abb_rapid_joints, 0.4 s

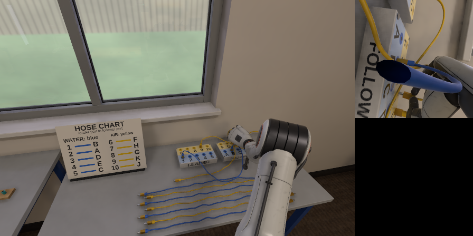R joints 37 44 98 124 48 128, 754 -413 80, 59 -65 -47, 78 62 12, 0, tips 22 52 156, 26 78 159, 9 65 87, -14 62 78, -32 60 71. Torso joints 469. Base. Camera 29 139 775, 82 -15 -56, -18 -98 0
MoveAbsJ [37.4,43.6,98.4,123.7,47.7,127.5], vmax, fine, tool0;
g_MoveTo 0.0;
Set_thumb [22.0,52.1,156.0];
Set_index [25.7,77.7,159.1];
Set_middle [9.4,64.6,87.4];
Set_ring [-14.2,62.1,78.2];
Set_little [-31.7,59.8,71.2];
Set_torso [468.6];
Set_base [0.0,0.0,0.0];

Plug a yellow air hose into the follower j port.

MoveAbsJ [37.4,44.0,98.3,123.9,47.8,127.2], vmax, fine, tool0;
g_MoveTo 0.4;
Set_thumb [26.5,72.1,145.0];
Set_index [30.2,57.8,146.1];
Set_middle [9.4,64.6,88.2];
Set_ring [-14.2,61.1,79.2];
Set_little [-31.8,59.7,70.9];
Set_base [0.0,0.2,0.0];
